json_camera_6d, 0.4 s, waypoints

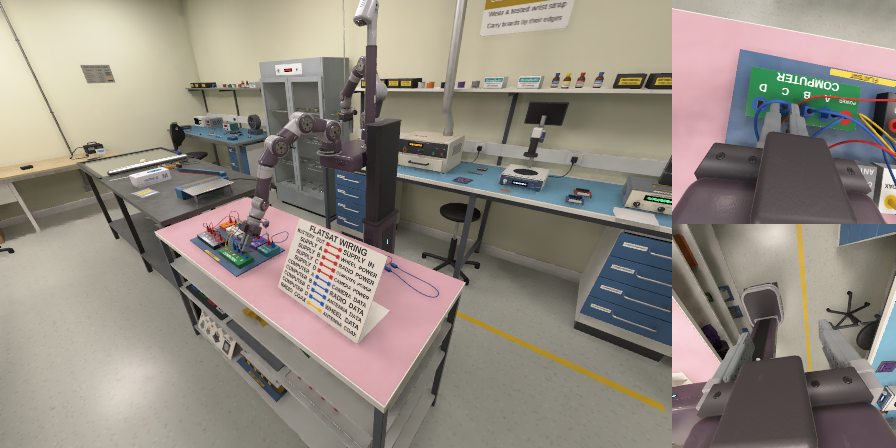R 70 -620 1894, 3 88 47, 64 -38 67, 94. L -433 113 1315, -36 93 3, -73 -30 61, 14. Base. Camera 773, -3 -88 -47
{"right": {"position": [0.070, -0.620, 1.894], "rotation": [-0.768, -0.280, 0.576, 0.640, -0.383, 0.666], "gripper": 0.094}, "left": {"position": [-0.433, 0.113, 1.315], "rotation": [-0.577, -0.196, -0.793, -0.734, -0.300, 0.609], "gripper": 0.014}, "base": [0.000, 0.000, 0.000]}

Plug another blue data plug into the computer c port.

{"right": {"position": [0.071, -0.621, 1.895], "rotation": [-0.768, -0.280, 0.576, 0.640, -0.382, 0.667], "gripper": 0.094}, "left": {"position": [-0.433, 0.124, 1.321], "rotation": [-0.575, -0.194, -0.795, -0.736, -0.301, 0.606], "gripper": 0.000}, "base": [0.000, 0.000, 0.000]}
